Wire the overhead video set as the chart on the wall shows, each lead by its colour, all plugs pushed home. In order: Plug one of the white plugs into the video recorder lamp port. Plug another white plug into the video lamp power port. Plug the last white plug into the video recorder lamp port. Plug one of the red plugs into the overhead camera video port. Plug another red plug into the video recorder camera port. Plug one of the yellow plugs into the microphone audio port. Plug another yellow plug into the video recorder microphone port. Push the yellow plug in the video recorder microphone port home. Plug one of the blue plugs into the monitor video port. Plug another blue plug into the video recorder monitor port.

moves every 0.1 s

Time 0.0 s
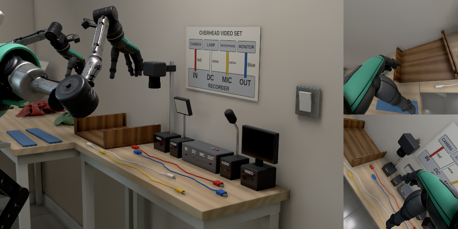C510 R457538658499600500555501584096t515488623i521606624m504606625r487607622l472604602e433545576 L400551745499600500446500416096t515512623i521394624m504394625r487393622l472396602e309525751

hold
R500502500e501505503 L500503500e503509501
R501509500e504516507 L500509501e506525502
R501518500e506529512 L500519501e510541503
R501525501499500500500e507537514 L501526502499500500500e511550504
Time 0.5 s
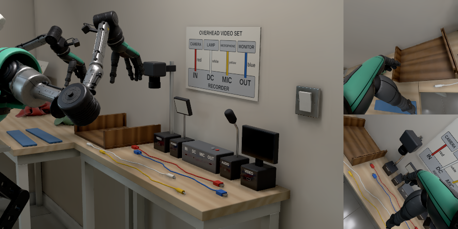C510 R457544658499600500555501584096t515488623i521606624m504606625r487607622l472604602e434551578 L400556745499600500446499416096t515512623i521394624m504394625r487393622l472396602e311534751

R501529501e506541514 L501530502e511552503
R501528500e505539513 L500528501e511548503
R500525500500500501500e505536513 L500525500e511543502
R499521499e506531512 L499521499e510537502
R499521499e506531512 L499521499e511536502
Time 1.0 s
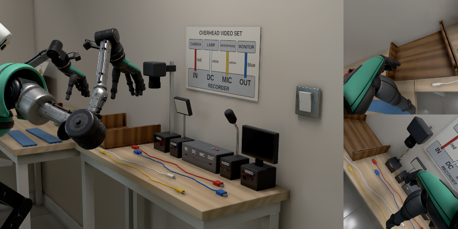C510 R458557659499600499555501584096t515488623i521606624m504606625r487607622l472604602e437570585 L401569745499600500446499416096t515512623i521394624m504394625r487393622l472396602e316557753

R500521499e506533513 L499521500e512539502
R500519499e508532515 L500519500e513538501
R500513499500501499500e510526516 L500512499500499500500e511526503
R499505498e508517513 L499504498e506510504
L498498499501500500500
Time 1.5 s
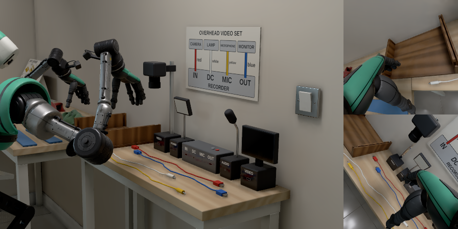C510 R458564659500600500555500583096t515488623i521606624m504606625r487607622l472604602e441585592 L401576745499600500446499416096t515512623i521394624m504394625r487393622l472396602e321572755

L499497499
hold
hold
hold
B500499499
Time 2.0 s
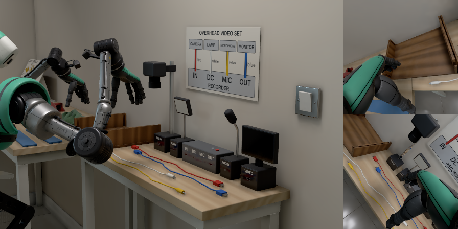C510 R457563658500600499555501583096t515488623i521606624m504606625r487607622l472604602e441584593 L400576745499600500446500416096t515512623i521394624m504394625r487393622l472396602e321571755

R499500500 B499495497
B498489493
B497482489
B497476485
B495469482
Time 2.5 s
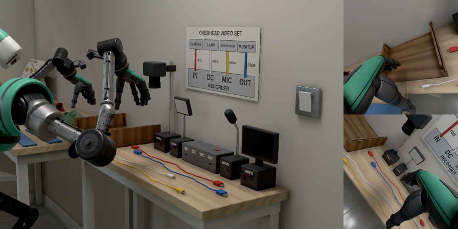C510 R463563648500600499558501581096t515488623i521606624m504606625r487607622l472604602e444584585 L410576737499600500443500418096t515512623i521394624m504394625r487393622l472396602e329571750

L501500499 B494464479
B493459475
B492455472
B491450470
B491447468
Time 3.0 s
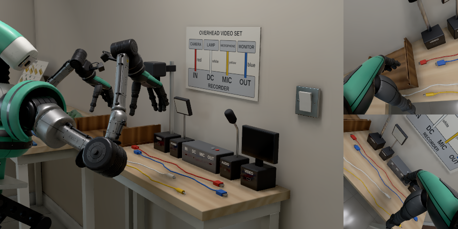C510 R479563620500600499565501576096t515488623i521606624m504606625r487607622l472604602e454584560 L434576713499600500436500424096t515512623i521394624m504394625r487393622l472396602e353571735

B491445466
B490443465
B489442465
B489441464
R499500499501500500500 B490442464
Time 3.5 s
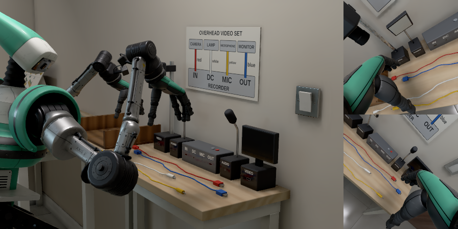C510 R496563580500600499574501567096t515488623i521606624m504606625r487607622l472604602e463584524 L463576678499600500427500432096t515512623i521394624m504394625r487393622l472396602e385571710

B490443465
B490446467
B491448469
B492452471
B493456473
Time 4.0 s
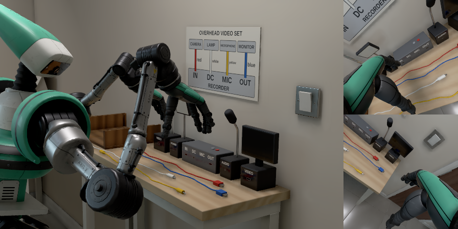C510 R507564543499600500581500558096t515488623i521606624m504606625r487607622l472604602e468585490 L484576644499600501420500441096t515512623i521394624m504394625r487393622l472396602e411571684

B493461476
R499499501 B494466479
B495472483
B497478487
B498484491
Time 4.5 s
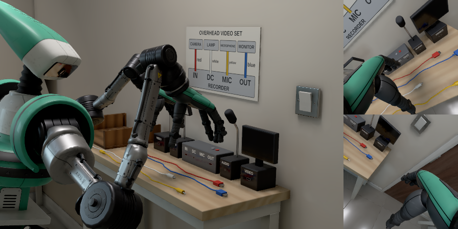C510 R511564521499600501585500553096t515488623i521606624m504606625r487607622l472604602e468585470 L495576623499600501416500446096t515512623i521394624m504394625r487393622l472396602e426571666

B499491494
hold
hold
hold
hold
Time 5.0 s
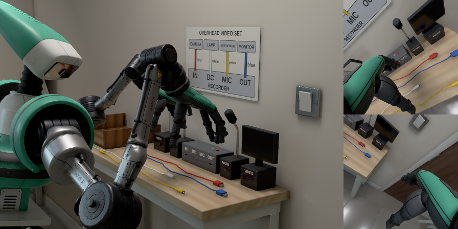C510 R511563519500600500585500553096t515488623i521606624m504606625r487607622l472604602e469585467 L496576622499600501416500446096t515512623i521394624m504394625r487393622l472396602e428571664

hold
hold
hold
hold
hold
R500500501
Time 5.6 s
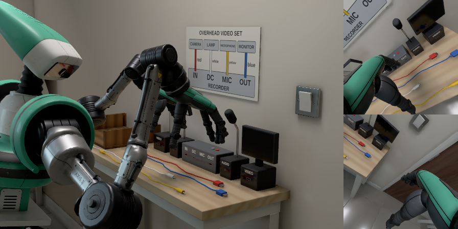C510 R511563519500600500585500553096t515488623i521606624m504606625r487607622l472604602e469585467 L496576622499600501416500446096t515512623i521394624m504394625r487393622l472396602e428571664

R501500503
R502501506500499500500e504500503
R502501509499498499500e506501504
R503501512499497499500e507500505
R503502514499497499500e508499506
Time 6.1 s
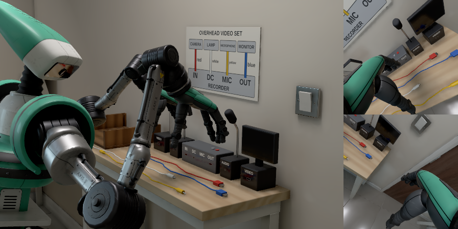C510 R512564523500600499584500555096t515488623i521606624m504606625r487607622l472604602e471584468 L496576622499600501416500446096t515512623i521394624m504394625r487393622l472396602e428571664

R504502516499497498500e509499507
R504503519498497498500e511499507
R504502522498496498500e512497508
R503502524498496497500e512496509
R502502525497496497500e513496510
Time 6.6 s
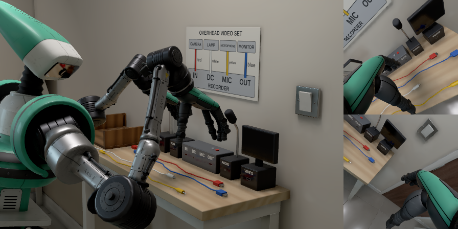C510 R514565533504600496580500560096t515488623i521606624m504606625r487607622l472604602e476583472 L496576622499600501416500446096t515512623i521394624m504394625r487393622l472396602e428571664

R502503526497495496500e513495510
R502502526496495496500e513494509
R501503527496495495500e513493511
R501502527495495495500e513490510
R500503527495495494500e513491511
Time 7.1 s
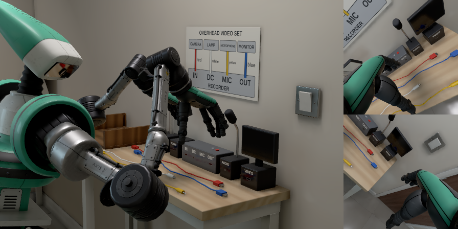C510 R515566546512599489574499567096t515488623i521606624m504606625r487607622l472604602e483578476 L496576622499600501416500446096t515512623i521394624m504394625r487393622l472396602e428571664

R499503525495496494500
R499504524495496494500e511490510
R500504522494496494500e509486507
R499505521494496493500e508485506
R499505518494497493500e506484504
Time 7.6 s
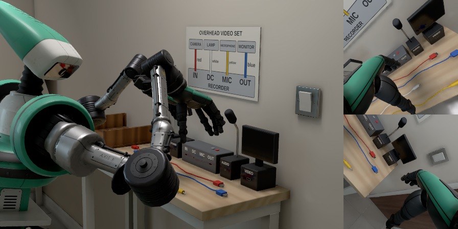C510 R515568558524595479569498572096t515488623i521606624m504606625r487607622l472604602e488572481 L496576622499600501416500446096t515512623i521394624m504394625r487393622l472396602e428571664

R499506516494497493500e505485504
R501505513494498493500e504484504
R501507511494498493500e502483502
R501507508494498494500e501484500
R501506506494499494500e501485501
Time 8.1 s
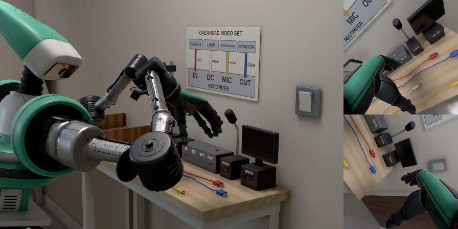C510 R516571564536588470566499575096t515488623i521606624m504606625r487607622l472604602e490564483 L496576622499600501416500446096t515512623i521394624m504394625r487393622l472396602e428571664

R502506504495499494500e500488501
R503505503495499495500e499486499
R503506501495500495500e499488498
R503505501496500496500e499489499
R502505500497500496500e498491498
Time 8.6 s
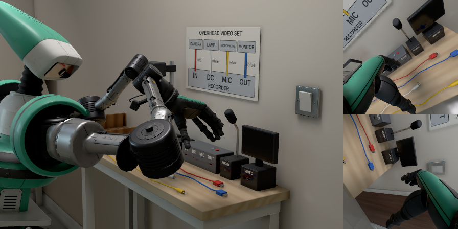C510 R518574565544582462566500575096t515488623i521606624m504606625r487607622l472604602e490558483 L496576622499600501416500446096t515512623i521394624m504394625r487393622l472396602e428571664

R502504499497500497500e498492497
R502503498497500497500e498493497
R502503499498500498500
R502502499498500498500
hold
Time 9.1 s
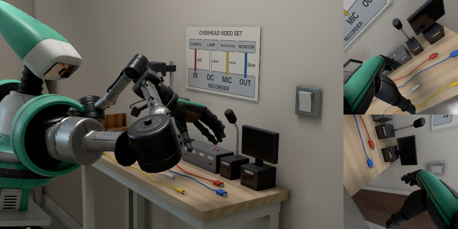C510 R519576564548577458566500575096t515488623i521606624m504606625r487607622l472604602e489555482 L496576622499600501416500446096t515512623i521394624m504394625r487393622l472396602e428571664

R500501499499500499500e499496499
hold
hold
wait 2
Lm500503500
Li498500500m500520498r500513502l500503502
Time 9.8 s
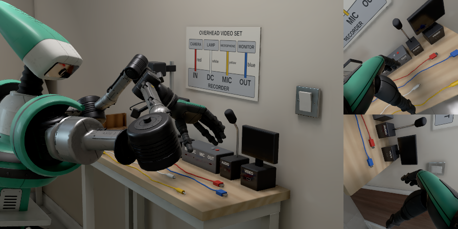C510 R519576564548577458566500575096t515488623i521606624m504606625r487607622l472604602e489554482 L496576622499600501416500446096t515512623i521394624m504394625r487393622l472396602e428571664

Li496500500m500547483r500540494l502524507
Li495500500m502556459r502561468l506556494
Lm502539454r503551450l507561465
Li498500500m502515468r502524453l504538454
Lr501504474l501509465
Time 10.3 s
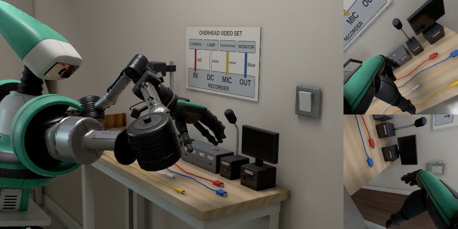C510 R519576564548577458566500575096t515488623i521606624m504606625r487607622l472604602e489554482 L496576622499600501416500446072t515512623i516396624m506456578r490460576l479463575e428571664

Lm500500496l500500488
Lr500500498l501500497
Rm500497500 Lm500500499l501500498
Ri498500500m500480498r500487501l500497502 Ll500499497
Ri496500500m500453483r500460494l502476507 Ll500499498
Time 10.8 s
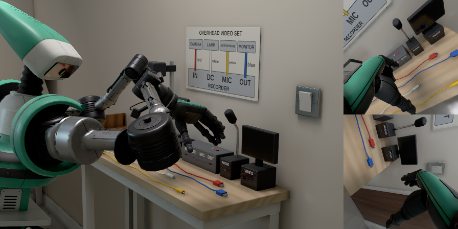C510 R519576564548577458566500575096t515488623i520606624m504593624r487598622l472602603e489554482 L496576622499600501416500446072t515512623i515394624m506456574r490460566l478461560e428571664

Ri495500500m502444459r502439468l506444494
Rm503461454r503449451l507439465
Ri498500500m502485468r502476453l504462454
Rr501496474l501491465
Rm500500496l500500488
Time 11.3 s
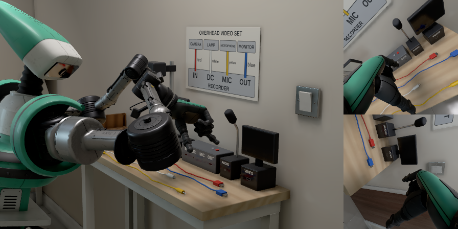C510 R519576564548577458566500575072t515488623i516605624m506544576r490540567l478538563e489554482 L496576622499600501416500446072t515512623i515394624m506456574r490460566l478461560e428571664

Rt500501500i500499500l501501495 Lt500499500i500501500
R499501503t500506501i500493501m500500499 L497501504501500500500t500494502i500506502e497497505
R498503507t500511501i500489501 L494503509502500501500t500488501i500511501e492492511
R496505513500501500500t500514501i500486498 L489505516503499502500t500486500i500515498e485486519
R495506518501502500500t500513495i500486491 L485506522504499503500t500489498i500512496e480482523
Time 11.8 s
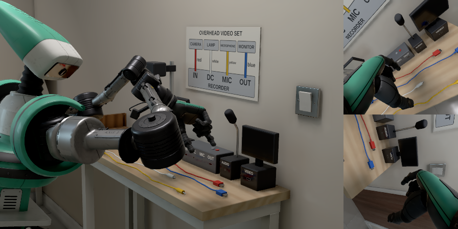C510 R518577567548577457566500575051t515501624i516590624m506544574r490540566l479539560e491554485 L493577626498600504416500446051t515499624i516410624m506456574r490460566l478461560e425568668

R493509522t500512489i500486484 L481508528505499504500t500491493i500510489e474481526
R493510525500502501500t500512483i500489485 L478510532505499504500t500489486i500511484e470481526
R492511528500503501500t501510487i501490492 L477510533506499504500t501490485i501511487e468481525
R491512529t501512492i501490498 L477511534506499505500t501490489i501510494e467481523
R491513530501502500500t501511497i501495500 L478510534506499505500t501488495i501510499e466479520
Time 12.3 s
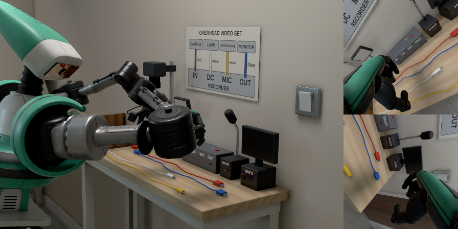C510 R514583580546577456569500572023t517520607i517571608m506544574r490540566l479539560e498553500 L482583643490599513417499444026t517483608i516427608m506456574r490460566l478461560e410559680

R491512530501503500500t501510499i501495500 L478510534506499505500i501505500e465479517
R491512530501503500500t500501500i501497499 L477510534507499504500t501492499i501505500e466487515
R490512530501502500500t499494500i500499500 L476511534506499504500t500500499i501504499m500500499r500500499e468497513
R490513530501502501500t500498500i500498500e504492535 L477511535506499505500t499506500i500501500m500501500e470503511
R491512531501502501500t501503500e500482534 L478511535506499505500t500502500i500501500m500500501
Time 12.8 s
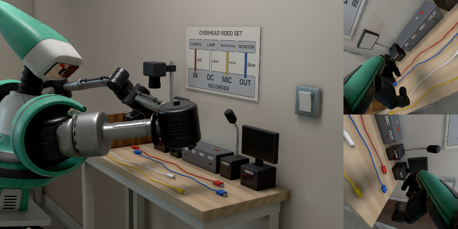C510 R510590595543578455573500569018t517522607i517568608m506544574r490540566l479539560e502553518 L470588661483596523418499443018t517478606i518433608m506457574r490460566l478461560e393554688

R491512531501503501500t501504500i500498500e497478536 L477511534507498505500t500497500m500500501
R490512530t500504500e496484535 L477511534507498504500
R490512530501502500500t500508497i501491496m500500498r500500498l500501498e494486536 L477511534507499504500i500502499
R490512530501502500500t500502500i500499500m500499500r500500499l500500499e493490536 L477511534506499504500t501491497i502510496m500500498r500500498l501499498
R491512530501503500500t500499500i500502500m500500501r500500501e493496535 L477511534506499505500t500499500i500501500m500500499r500500501l501500500
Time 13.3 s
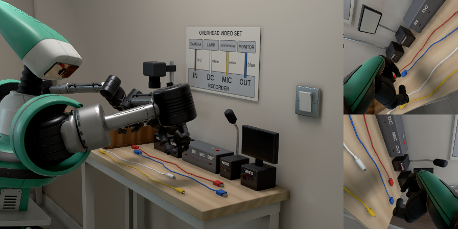C510 R505596611541579453576499565008t517530606i518563607m506543574r490540565l479539559e500544537 L458594678475591532420499440007t517470605i519439606m506457574r490460565l479461559e378556691

R491513530501503501500t500498501i499504502m500500501r500500501l500500501e493502533 L477511535506499505500i499497501r500500501
R492512529 L478510534507499504500m500500501l500500501
R491513528501502501500 L477511534507498504500t500501501
R492515525 L477511534507498504500
R493518522501502500500 L477511534506499505500
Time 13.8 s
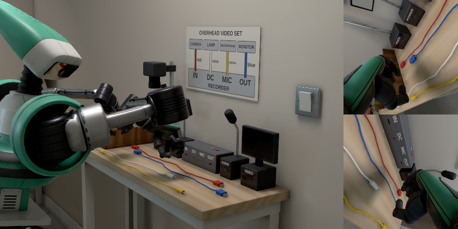C510 R501603625538580453578500562011t517528606i517566608m506543574r490540566l478539560e496547553 L446599696468585542421500439012t517472607i517434608m506457574r490460566l479461560e364559691

R495520517 L477511534506499504500
R496521513 L478512533506499504500
R497520510 L480514529505499503500
R497519508 L484517523503499502500
R498515505 L489516516
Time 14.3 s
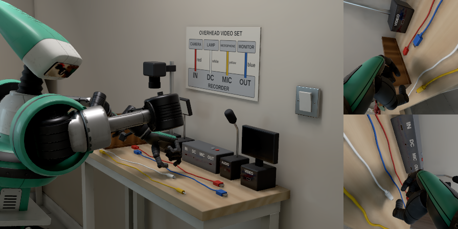C510 R499613631537580453579499561011t517528606i517566608m506543574r490540566l478539560e493553560 L436607711462580547422500437012t517472607i517434608m506457574r490460566l479461560e352562689

R499511504500500500500 L493514510
R500506502 L497508505
hold
hold
hold
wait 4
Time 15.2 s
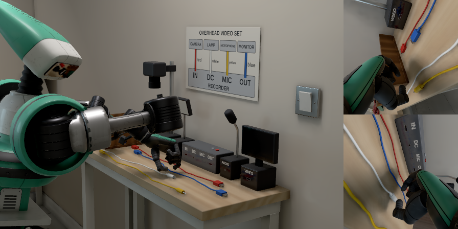C510 R499615631537580453579499561011t517528606i517566608m506543574r490540566l478539560e493555562 L435610713462580547422500437012t517472607i517434608m506457574r490460566l479461560e350563689

R498507497500499499500e500499500
R497514495499498499500 L500499500
R498516496499498499500
R499512498
hold
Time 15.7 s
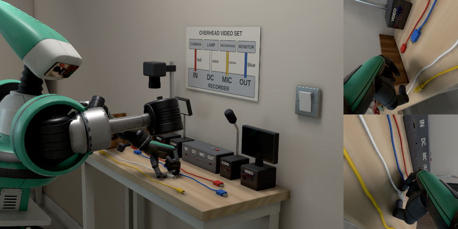C510 R498621630540579453578499563011t517528606i517566608m506543574r490540566l478539560e493557562 L435609713462580547422500437012t517472607i517434608m506457574r490460566l479461560e350563689

R500502500
hold
R500501500
hold
Rt500505500i500495500
R500502500
R499503500i501495500
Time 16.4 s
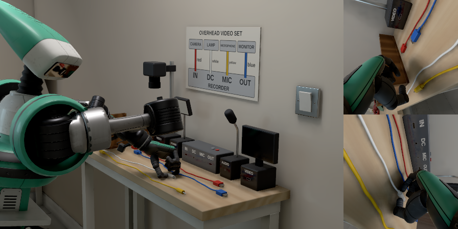C510 R498621630540579453578498563006t517532606i518563608m506543574r490540566l478539560e493557562 L435609713462580547422500437012t517472607i517434608m506457574r490460566l479461560e350563689

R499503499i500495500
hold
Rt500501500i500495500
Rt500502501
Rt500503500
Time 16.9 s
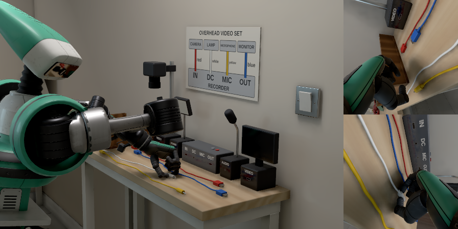C510 R498621630540579453578498563002t517534606i518560607m506543574r490540566l478539560e493557562 L434609713462580547422500437012t517472607i517434608m506457574r490460566l479461560e350563689

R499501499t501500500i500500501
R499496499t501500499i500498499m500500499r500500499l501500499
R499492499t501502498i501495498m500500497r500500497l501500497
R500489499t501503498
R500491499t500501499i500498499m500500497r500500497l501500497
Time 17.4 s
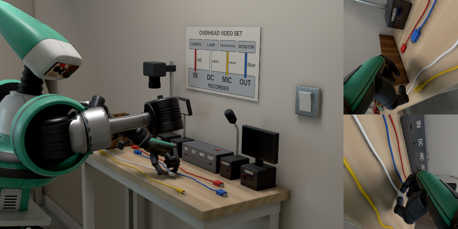C510 R498618630539579453578499563001t518534606i519558607m506543571r490540563l479539557e493556561 L435609713462580547422500437012t517472607i517434608m506457574r490460566l479461560e350563689

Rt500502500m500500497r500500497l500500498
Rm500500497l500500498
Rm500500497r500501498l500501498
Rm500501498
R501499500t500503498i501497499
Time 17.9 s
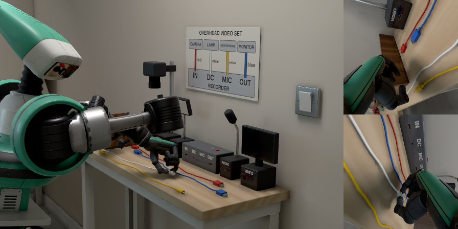C510 R498617630539579453578499563001t518535606i518558607m506544567r490541560l479540554e493555561 L435609713462580547422500437012t517472607i517434608m506457574r490460566l479461560e350563689

R508496497t500506497i501494498r499501499
R516492493t500508496i501493497m500500498r500501498l500501498 L500500499
R523489490m500500497r500501497 L503500497
R526487488e508489481 L505500494
R528487486t501507497m500501498r500501498l500501499 L508499491
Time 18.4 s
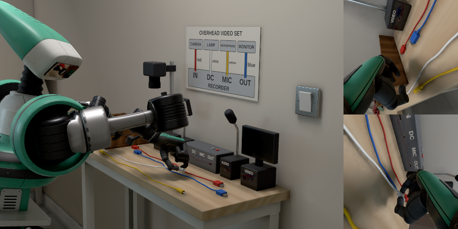C510 R508613626539579453578499563001t517535606i518558608m506544564r490542557l478541552e496553555 L436610711462580547422500437012t517472607i517434608m506457574r490460566l479461560e351563689

R528488483l500501499 L510500488
R527490479 L513500486
R527492474r499501499 L515500484
R526495470t501506497e508494466 L517500481
R526497467e507495463 L519500479500501500500
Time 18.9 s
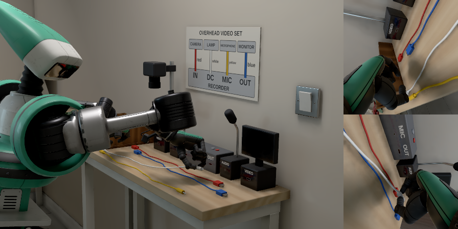C510 R521609614539579453578499563002t517535606i518558608m506545563r490543556l478542551e500550541 L443610703462580547422500437012t517472607i517434608m506457574r490460566l479461560e360564691

R524498466500500499500i501494497e505495463 L519500479
R524498465 L519501479
R524498465 L519501480
R524498465 L518502480
R524498465 L515504482e524500499
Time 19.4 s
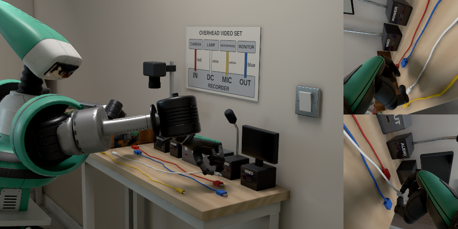C510 R534608596540579453578499563002t517535606i518558608m506545563r490543556l478542551e502549522 L453610693462579548422500438012t517472607i517434608m506457574r490460566l479461560e374565692

R524498465e496498463 L513506484
R523498466 L510506487
R522497468 L508505489
R518500474500500500500 L506506492
R513499481 L505504495
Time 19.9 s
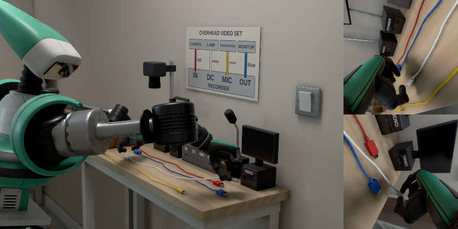C510 R544608581540579453578499563002t517535606i518558608m506545563r490543556l478542551e500550506 L457613688462579548422500438012t517472607i517434608m506457574r490460566l479461560e382565691

R507499490 L502502497
hold
R500499500
hold
hold
L501506498499499500500
